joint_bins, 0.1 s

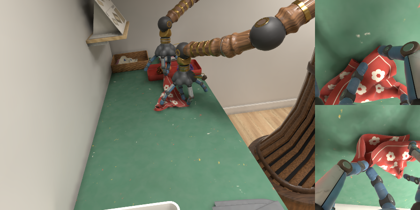R joints 42 79 -112 75 89 -59 -31, 781 -276 126, 6 13 -99, 41 90 14, 0, tips 0 -10 179, 141 0 160, -1 9 176, -140 0 160. L joints 4 57 -88 59 60 -73 -14, 702 -108 29, 1 -4 -100, -30 95 -4, 37, tips 0 45 179, 139 0 161, 0 -12 179, -140 0 160. Torso joints 482. Base. Camera 867 926 644, 0 -85 -52, -99 7 -10

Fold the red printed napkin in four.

128 128 128 128 128 128 128 1 128 128 128 128 128 128 128 128 128 128 128 128 126 128 129 125 128 128 129 49 128 128 128 128 128 128 128 128 128 128 128 128 128 128 128 128
